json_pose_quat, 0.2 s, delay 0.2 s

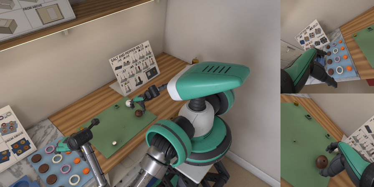R 446 -41 62, 0 0 -100, 98 17 0, 69, tips 15 5 124, 24 88 125, 6 89 125, -10 41 66, -21 40 59. L 342 480 239, 0 0 -100, -96 -26 0, 96, tips 15 12 123, 21 -106 124, 4 -106 125, -13 -107 122, -28 -104 102. Base. Camera -231 654 1037, 52 -55 -65, -73 -69 0
{"right": {"position": [0.446, -0.041, 0.062], "rotation": [0.001, -0.643, -0.766, 0.002], "gripper": 0.069, "thumb": [0.015, 0.005, 0.124], "index": [0.024, 0.088, 0.125], "middle": [0.006, 0.089, 0.125], "ring": [-0.010, 0.041, 0.066], "little": [-0.021, 0.040, 0.059]}, "left": {"position": [0.342, 0.480, 0.239], "rotation": [0.001, 0.795, -0.606, 0.002], "gripper": 0.096, "thumb": [0.015, 0.012, 0.123], "index": [0.021, -0.106, 0.124], "middle": [0.004, -0.106, 0.125], "ring": [-0.013, -0.107, 0.122], "little": [-0.028, -0.104, 0.102]}, "base": [0.000, 0.000, 0.000]}

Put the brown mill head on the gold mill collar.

{"right": {"position": [0.445, -0.043, 0.031], "rotation": [-0.003, -0.643, -0.766, 0.003], "thumb": [0.016, 0.005, 0.124], "ring": [-0.010, 0.041, 0.065], "little": [-0.022, 0.040, 0.058]}}
